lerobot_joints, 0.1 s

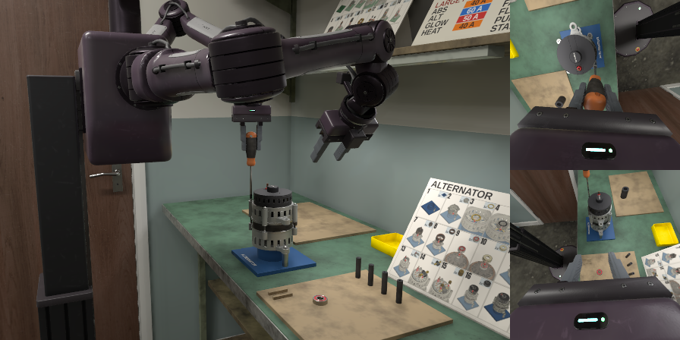R joints 93 81 -83 105 -77 43 33, 432 -270 366, 0 71 -71, 100 0 0, 50. L joints 141 26 -129 119 -58 33 -108, 416 112 345, 0 0 -100, -97 25 0, 33. Torso joints 887. Base. Camera -87 -1055 494, 40 90 -17, 91 -40 0
{"right_j1.pos": 93.2, "right_j2.pos": 81.4, "right_j3.pos": -82.7, "right_j4.pos": 105.0, "right_j5.pos": -77.3, "right_j6.pos": 43.3, "right_j7.pos": 32.6, "right_grip.pos": 45, "left_j1.pos": 141.0, "left_j2.pos": 26.2, "left_j3.pos": -129.1, "left_j4.pos": 118.6, "left_j5.pos": -57.6, "left_j6.pos": 33.1, "left_j7.pos": -108.3, "left_grip.pos": 30, "t1.pos": 887.5, "forward.pos": 0.0, "left.pos": 0.0, "turn_left.pos": 0.0}

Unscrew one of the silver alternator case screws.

{"right_j1.pos": 93.2, "right_j2.pos": 81.4, "right_j3.pos": -82.7, "right_j4.pos": 105.0, "right_j5.pos": -77.3, "right_j6.pos": 43.3, "right_j7.pos": 32.6, "right_grip.pos": 45, "left_j1.pos": 139.6, "left_j2.pos": 26.5, "left_j3.pos": -128.4, "left_j4.pos": 118.5, "left_j5.pos": -58.5, "left_j6.pos": 32.1, "left_j7.pos": -101.6, "left_grip.pos": 21, "t1.pos": 887.5, "forward.pos": 0.0, "left.pos": 0.1, "turn_left.pos": 0.0}
